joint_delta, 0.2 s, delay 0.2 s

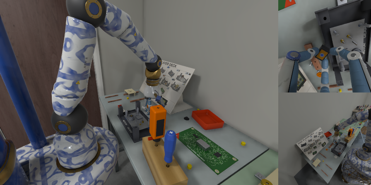R joints 36 12 38 120 -10 50 -116, 427 -13 71, 1 0 -100, -55 84 -1, 28, tips 0 -24 146, 19 11 145, -17 11 146. Torso joints 466. Base. Camera 15 -443 437, 56 73 -40, 79 -61 0

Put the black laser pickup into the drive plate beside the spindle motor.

R519447566559535490235485t500510496i495493497m505494497 B500500500
